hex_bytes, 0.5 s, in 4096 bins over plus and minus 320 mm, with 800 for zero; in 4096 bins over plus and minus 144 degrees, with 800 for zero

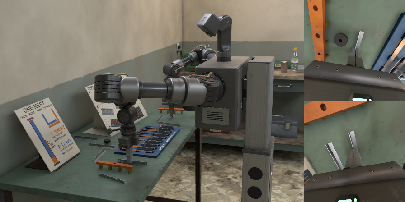R 103 638 2143, 0 100 0, 96 0 -27, 0. L -118 638 1480, 0 100 0, 34 0 94, 0. Base. Camera 655, -1 24 97, 100 3 0

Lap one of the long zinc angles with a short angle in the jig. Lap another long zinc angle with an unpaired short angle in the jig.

6937CC70B8018006E8FFC83F9BF66B800800800FFC800800800
